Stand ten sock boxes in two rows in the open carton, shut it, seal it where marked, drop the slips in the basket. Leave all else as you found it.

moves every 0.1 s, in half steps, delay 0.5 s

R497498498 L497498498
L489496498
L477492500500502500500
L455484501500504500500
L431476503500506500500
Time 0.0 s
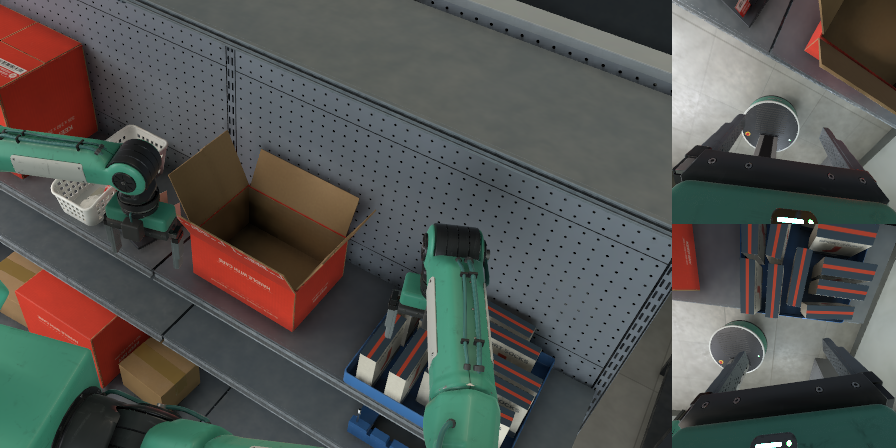C545 R559734417499600499597501475110e547677324 L437751471500600500597500476110e346706485

L407470504501508498500
L393466504500508500500
L388464506500508500500
L385462507500508500500e395486478
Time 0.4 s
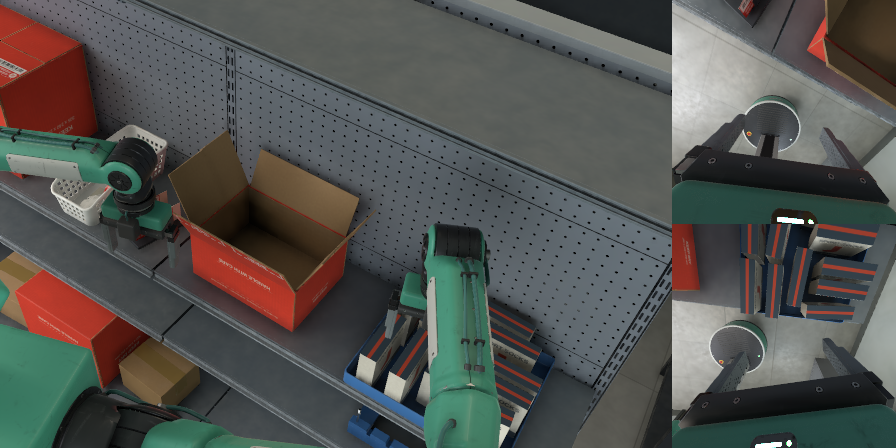C545 R559734417499600499597501475110e547677324 L433750472499600500597500474110e341706485

L386462505500510500500
L386462505499510502500e396482464
L388464506499510502500e395470454
L385462507499508502500e394474447
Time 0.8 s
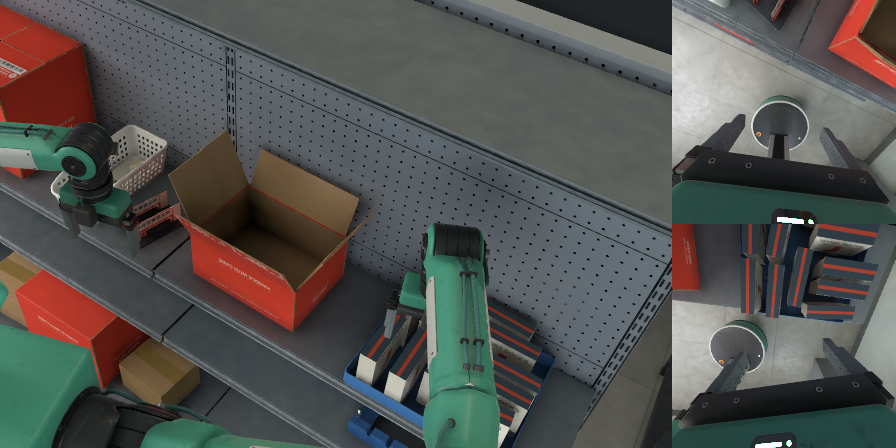C545 R559733417499600499597501475110e547677324 L412743473500600500595500469110e321705484

L393464504500508500500e406490447
L400468504500508500500
L424474504499506502500
L448484502501504503500
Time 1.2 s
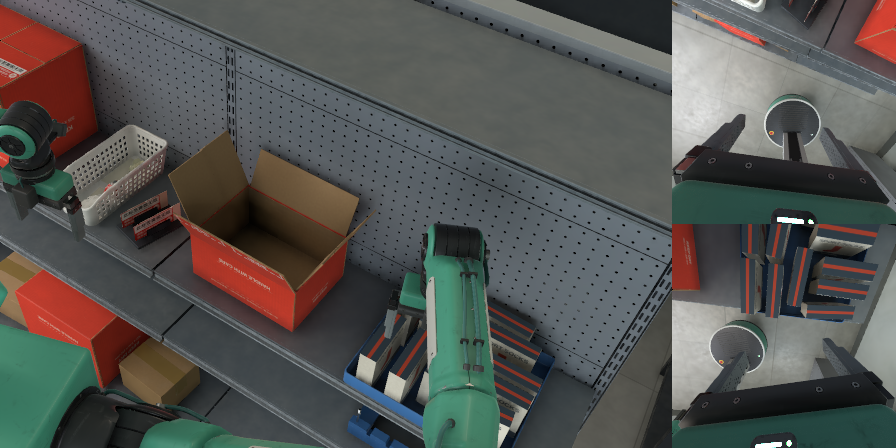C545 R559734417499600499597501475110e547677324 L386735475501600500592500462110e298701476

L474492501
hold
R499498497
L498498499
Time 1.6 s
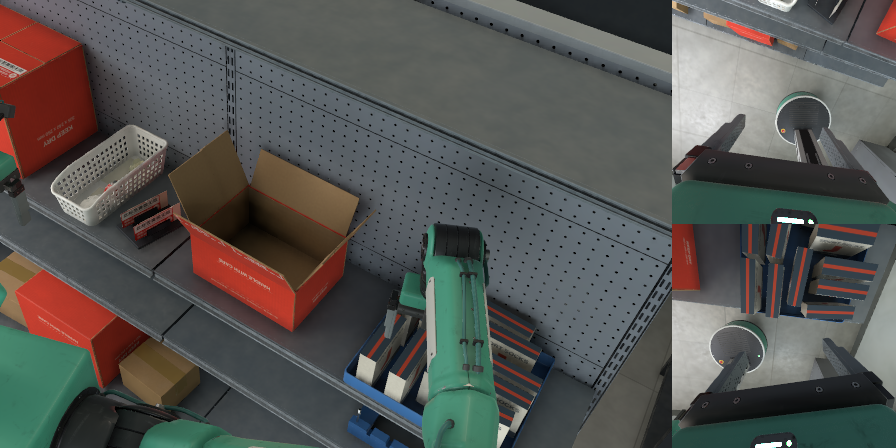C545 R559733417499600499597501475110e547678324 L369729475501600500591499457110e280700466

L497498498
hold
hold
L495498497
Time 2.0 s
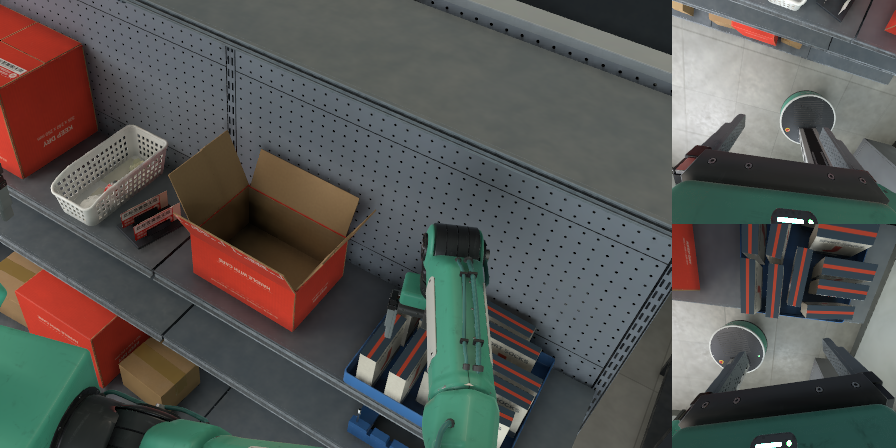C545 R559734417499600499597501475110e547677325 L366728476500600500590500457110e278700464

hold
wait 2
B503499496
B511498483
B521495465
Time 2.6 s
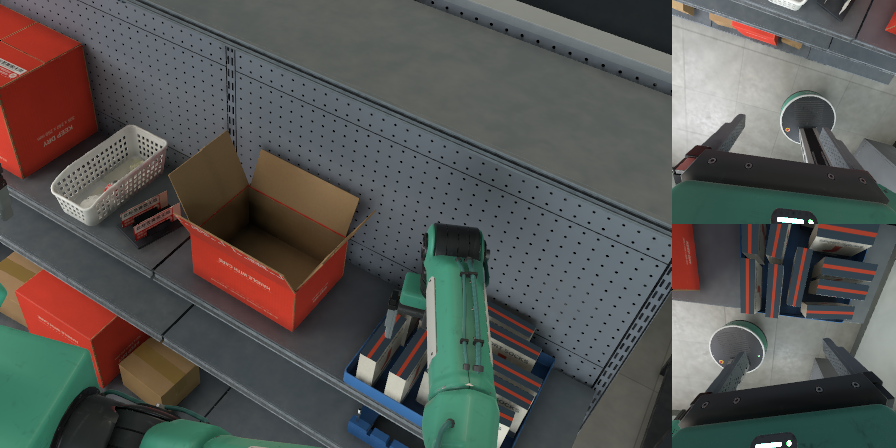C545 R559734417499600499597501475110e547677324 L366728476500600500590500457110e278700464

L503500502 B531492449
B538489439
B541489434
B538489437
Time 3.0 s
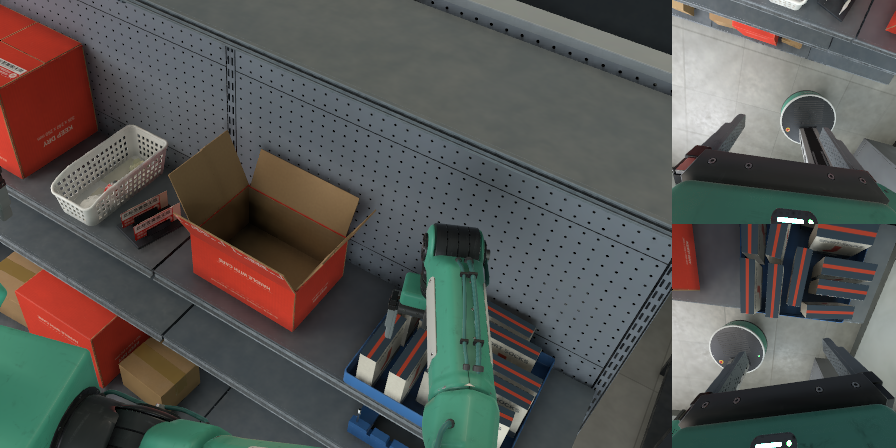C545 R559733416499600500597501474110e547677323 L367728476500600501590500456110e280700467

B533491446
B525493459
B513497478
hold
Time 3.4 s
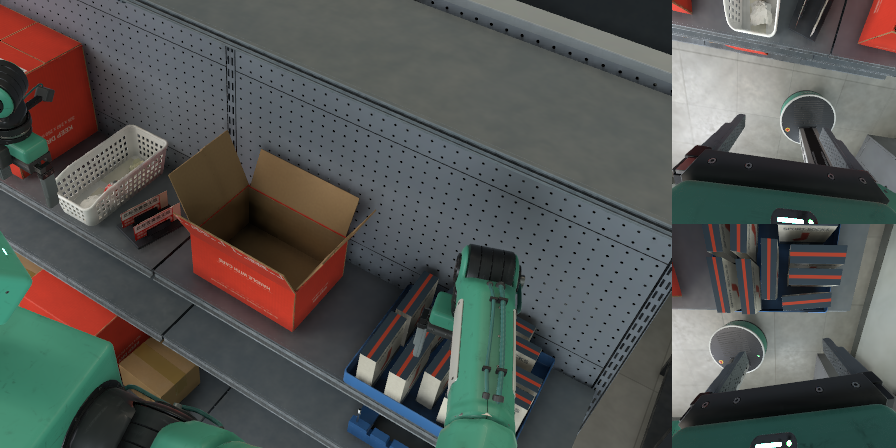C545 R574734403499600499591501460110e548678312 L393728491500600500582500443110e309700497

hold
hold
hold
hold
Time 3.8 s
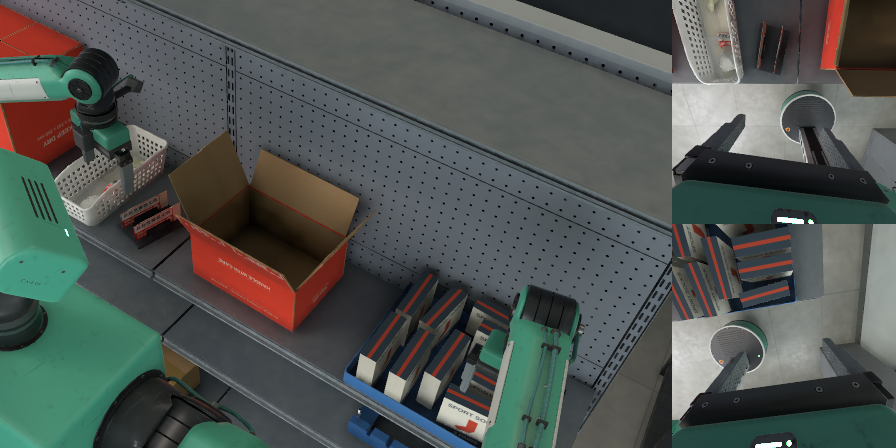C545 R587734387499600500585501447110e547677302 L420728501500600500573501432110e332700516

hold
hold
hold
hold
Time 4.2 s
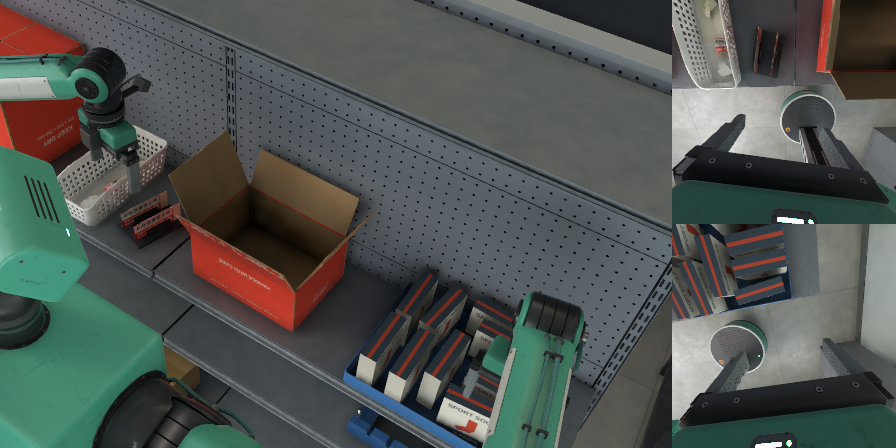C545 R586733386499600500585501447110e547677302 L419728500500600501573500432110e332700516

hold
hold
hold
R498502496502502501500
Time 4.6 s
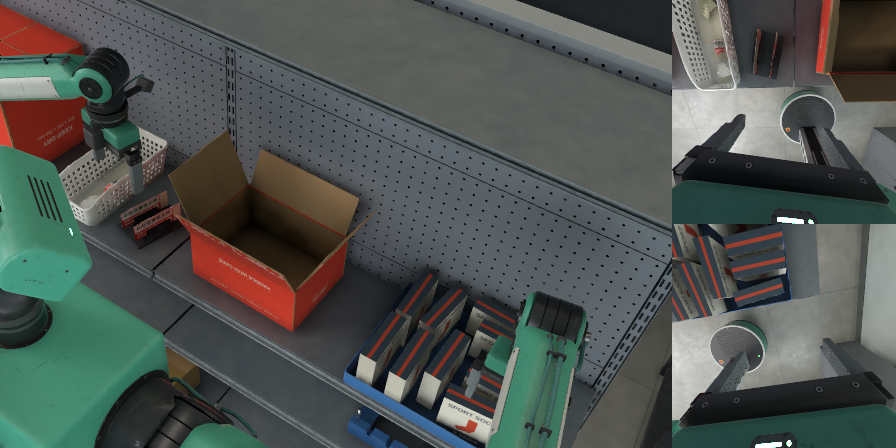C545 R587734387499600500585501447110e547677302 L420728501500600500573500432110e333700516

R497506494
R495510493503504502500e504518493
R495512493502506504500e507526492
R495518493504508505500e508532491
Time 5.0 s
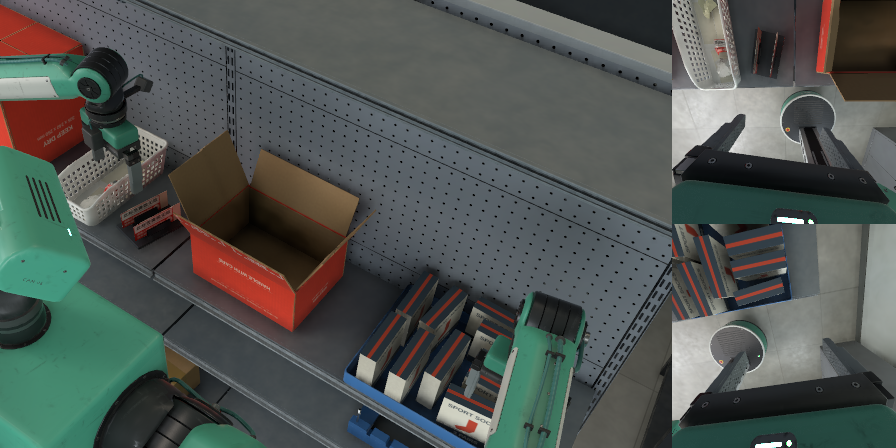C545 R587734387499600500585501447110e547677302 L420728501500600500573500432110e332700516

R495522493506508506500e508534491
R491526495505508507500e509540489
R489528498505508507500e511546493
R486532504507506509500e513552494
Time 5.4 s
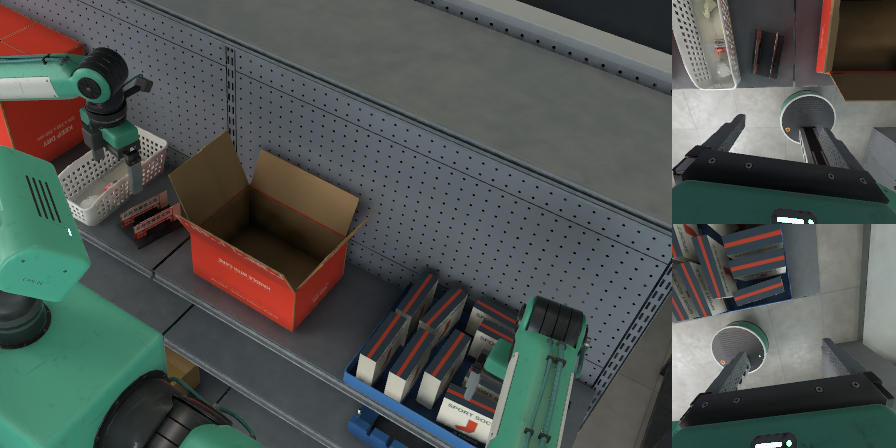C545 R586735386497600501583503445110e547681301 L420728501500600500573500432110e332700516

R485532510507506509500e515554497
R482536515506506510500e518556501
R479536520506506510500e519558507
R477536528506504510500e523560516
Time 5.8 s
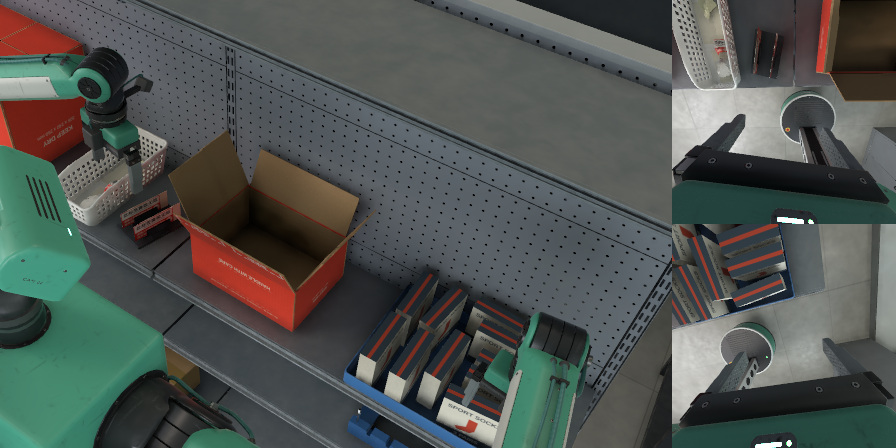C545 R585741385493600505580509440110e548688298 L420728501500600500573500432110e332700516

R472534537506502510500e525560521
R468532544504500509500e528560528
R466528550502500508500e529554533
R466522554503498506500e531544542
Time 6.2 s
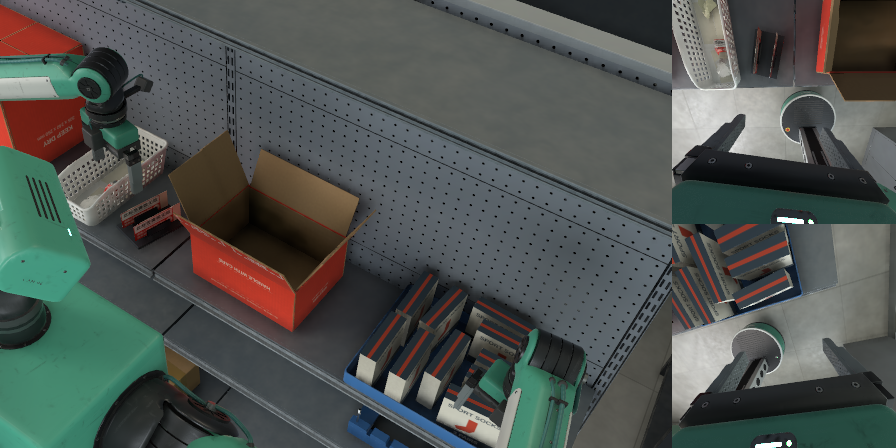C545 R583748388486599510576517437110e551699297 L420728501500600500573500432110e332700516

R461518558503496506500
R460512560501496505500
R459508562499494502500e529526557 Le503500499
R459502562498492499500e530514559
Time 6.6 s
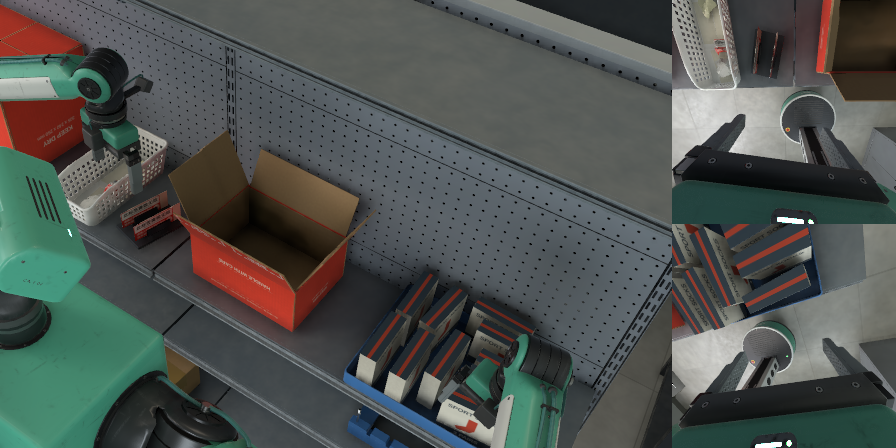C545 R577756396480597513574524437110e556710302 L420728501500600500573500432110e333700516

R456494563498492496500e530504564 Le503498499
R457494561498492496500e529500568
R464488553497494494500e525494561
R464484549496494491500e523486560
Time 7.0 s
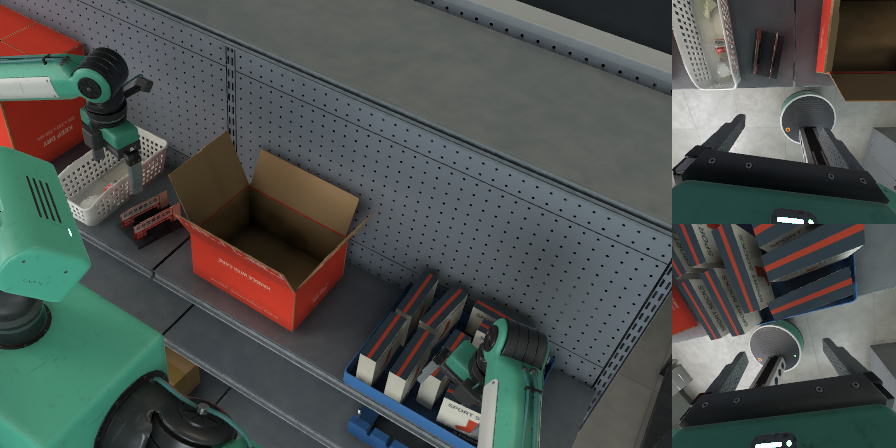C545 R569760409475596513575528439110e562718312 L420728501500600500573500432110e333700516

R468482544496494491500e518478557 Le502502501
R471482538496494491500e514474552
R475482534495494488500e511468553
R478480529495496488500e508466549
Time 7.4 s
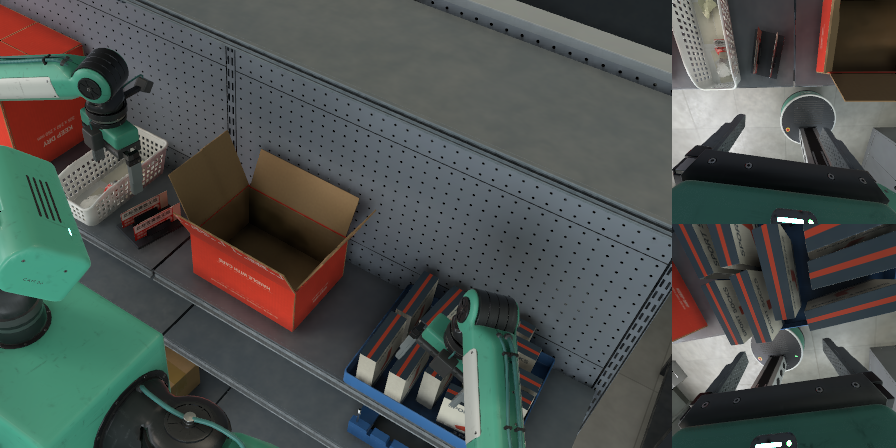C545 R562759421477597510578525443110e567718324 L420728501500600500573500432110e332700516

R481478524495498488500e506468541
R484480519495498488500e505472535
R489482515497498489500e501468533
R491484511497498489500e501472526
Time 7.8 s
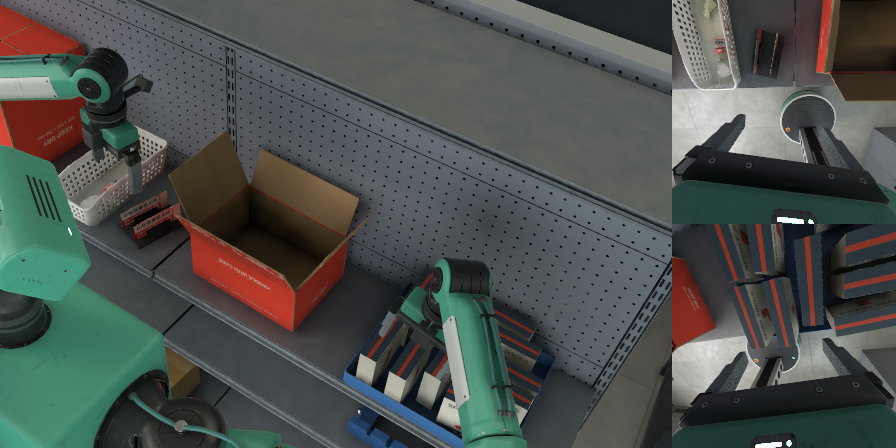C545 R556756430483598506582517446110e570712335 L420728501500600500573500432110e332700516

R492486509499498490500e500474521
R493488508498500492500e500478521
R495490504499500495500e499484518
R496492502e499490513
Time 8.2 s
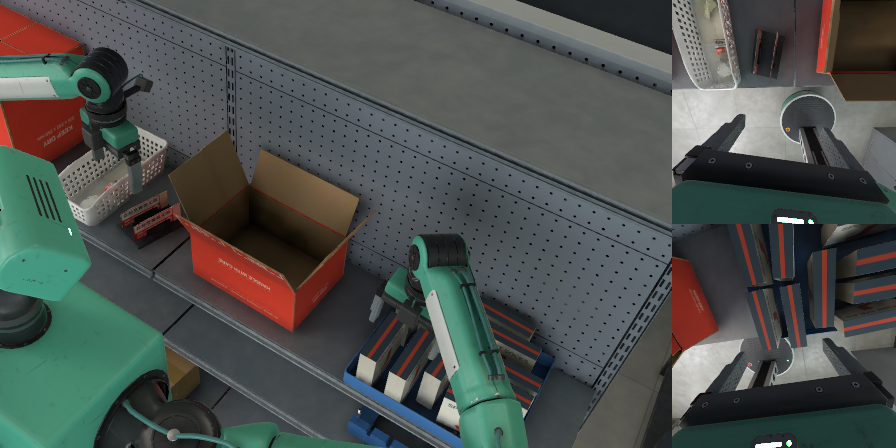C545 R553752435492600502584508447110e571706342 L420728501500600500573500432110e332700516

R498496499499500497500
hold
R498498499500500500500
hold
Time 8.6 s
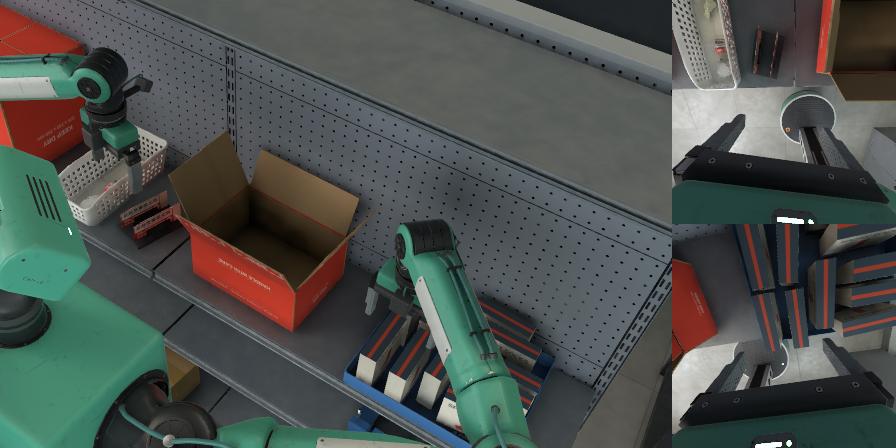C545 R552749437499600500585501447110e571701345 L420728501500600500573500432110e332700516

hold
hold
hold
R496496495
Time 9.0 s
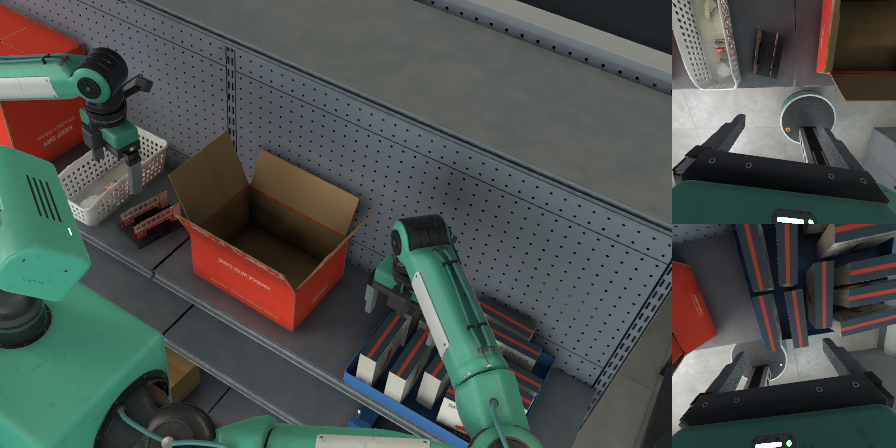C545 R552749437500600500585500447110e571700346 L420728501500600500573500432110e332700516

hold
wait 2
R502518504
R507542509500500500495
R511570513
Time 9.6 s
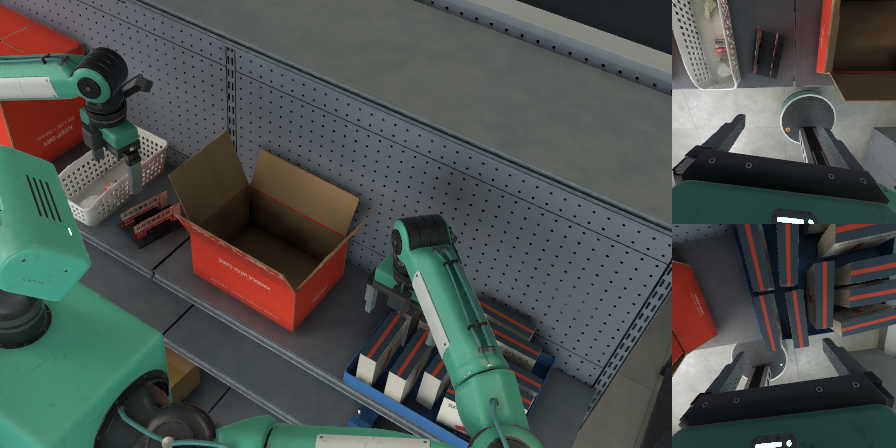C545 R552749437500600500585500447110e571700346 L420728501500600500573500432110e332700516

R513586517
R509588512e504520516
R504578505
R500554500
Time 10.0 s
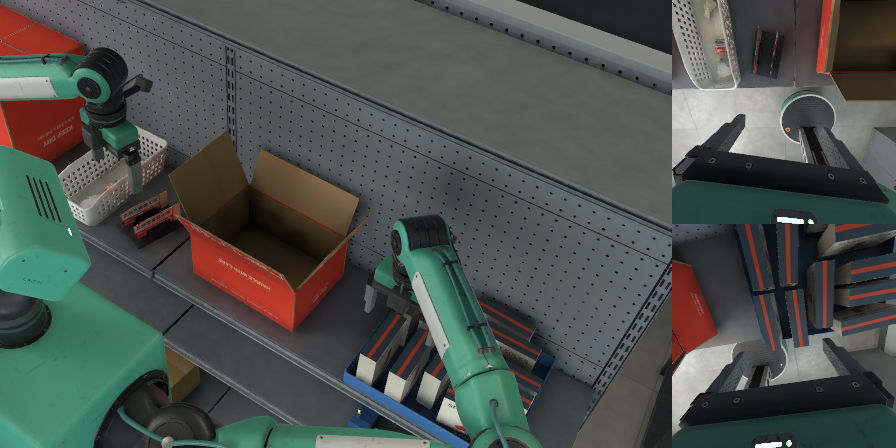C545 R552751437500600500585500447110e571702346 L420728501500600500573500432110e332700516

R498536499
R498516499
R498506499
hold
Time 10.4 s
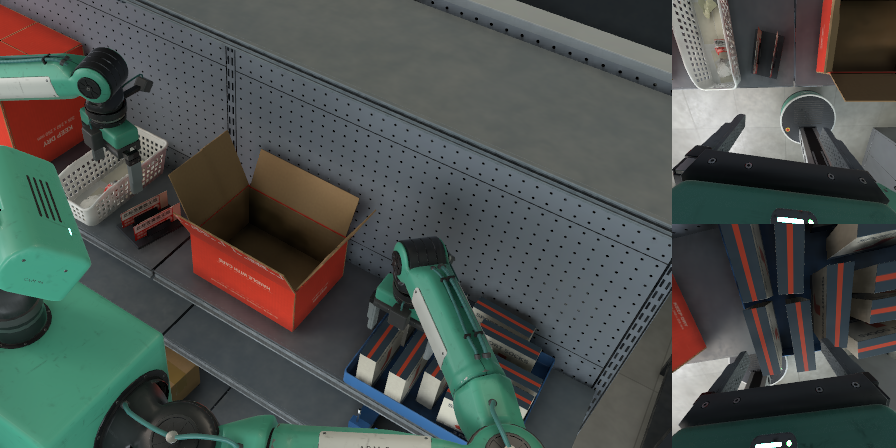C545 R555769441500600499585500447105e572706349 L420728501500600500573500432110e332700516

R498498499501500498479
hold
hold
hold
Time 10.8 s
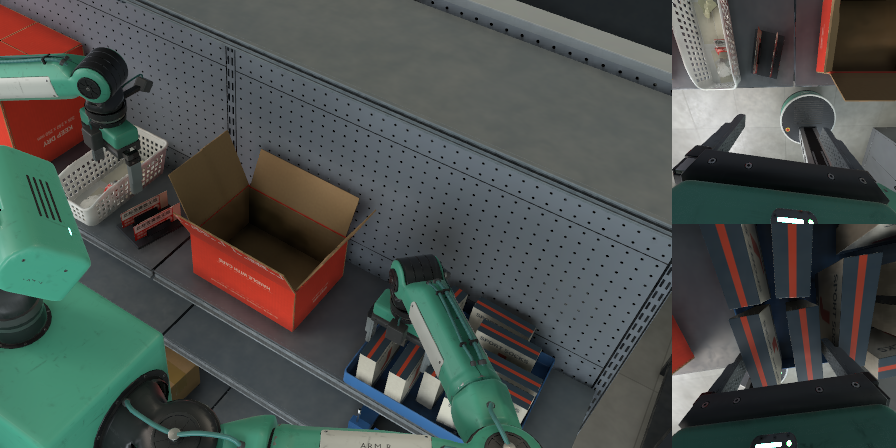C545 R555776441500600500585500447105e572708349 L420728501500600500573500432110e332700516

R498498499500500500479
hold
hold
hold
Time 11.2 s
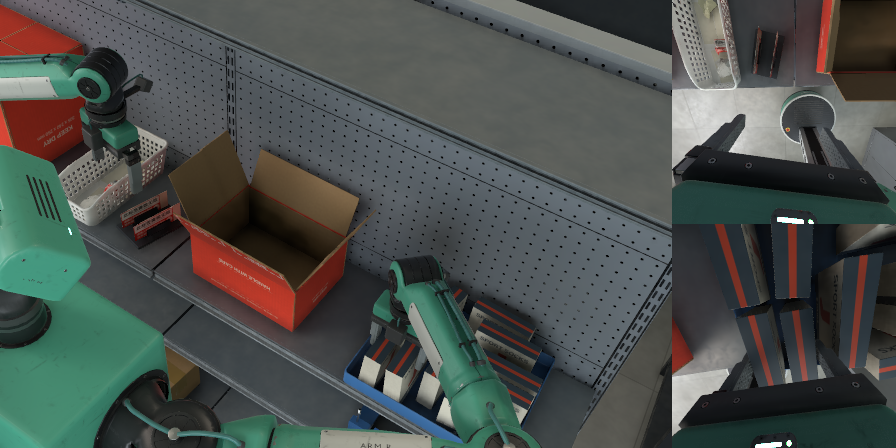C545 R555776441500600500585500447084e572708349 L420728501500600500573500432110e332700516

hold
hold
R498478499500500500507
R498456499
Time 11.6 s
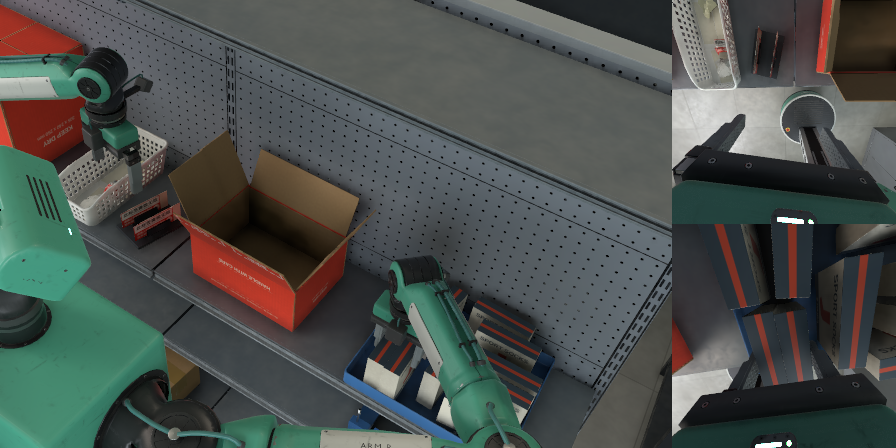C545 R555776441500600500585500447067e572708349 L420728501500600500573500432110e332700516

R498424499
R497402498e497468498
R496386502500496500500e495458509
R494384510500490500500
R491384523500480500500
R488386532500470500500
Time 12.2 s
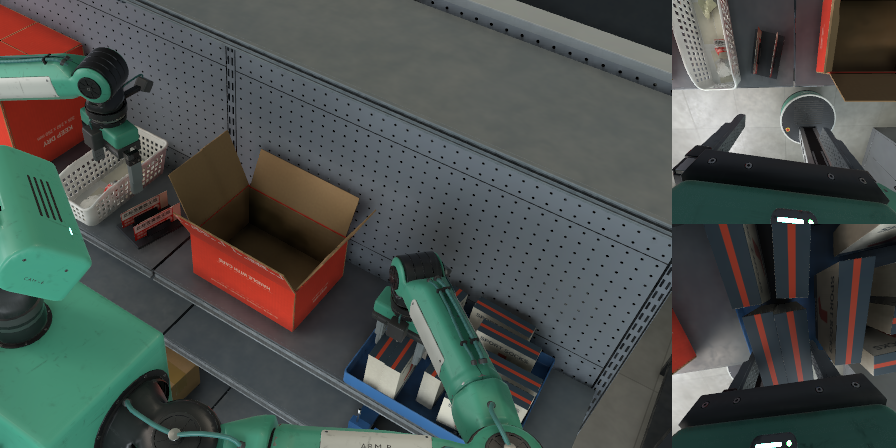C545 R555771441500600500585500447067e572706349 L420728501500600500573500432110e332700516

R486388540500464500500
R482390543501460498500e488450560
R473402547501460498500e485452565
R461420551501460498500e482456570
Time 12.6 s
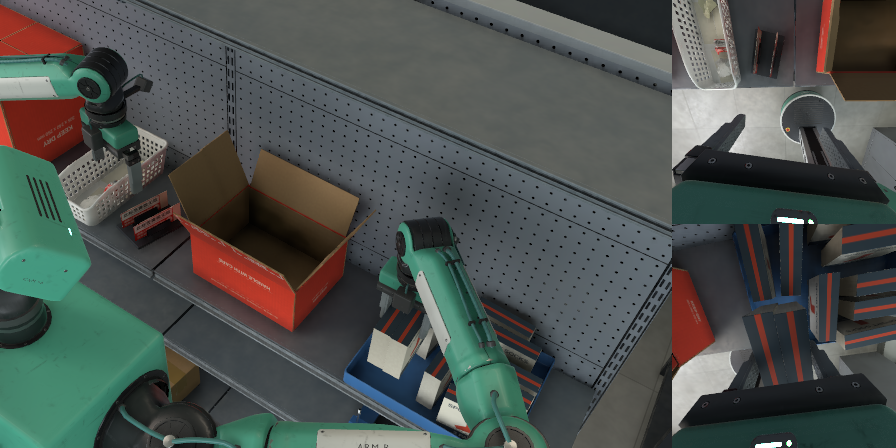C545 R554748442500600500587500451067e571698351 L420728501500600500573500432110e332700516

R441450561500460500500e481466577
R423476568500460500500e477474586
R409492572500460500500e474482591
R405494574503458499500e470484594
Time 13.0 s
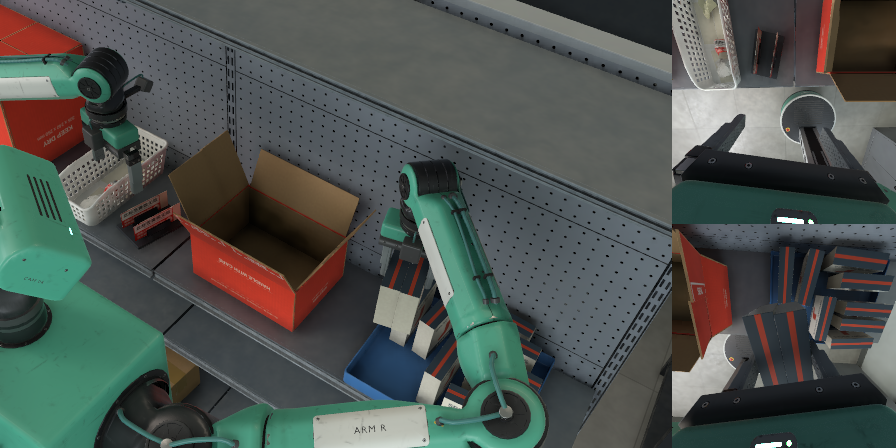C545 R552725451500600500597500476067e569689362 L420728501500600500573500432110e332700516

R405496572503460499500e466486594
R405498572500460500500e458486596
R408500569500460500500
R410506570500460500500
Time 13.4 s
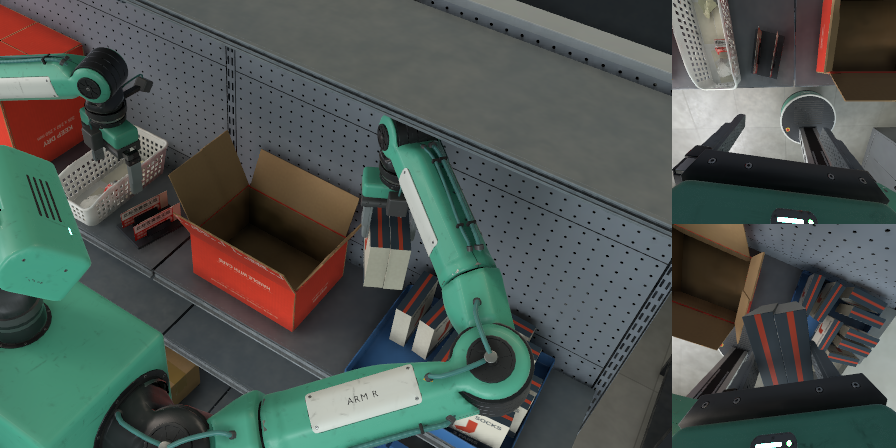C545 R539717464500600500600500505067e564683380 L420728501500600500573500432110e332700516

R413518569502460501500
R417530567502460501500e448510585
R419542566502460501500
R421548567501460498500
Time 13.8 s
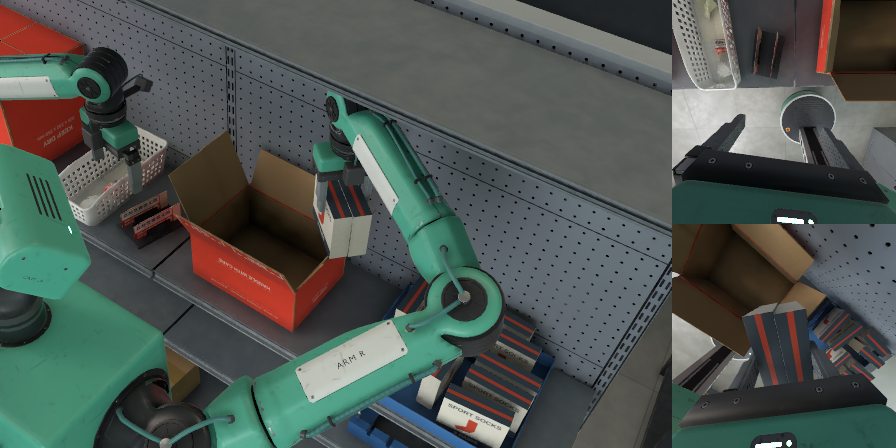C545 R519717480500600500594500534067e556680399 L420728501500600500573500432110e332700516

R425550565501462498500
R429550562502464501500
R440546551502470501500e449526556
R456538535502476501500
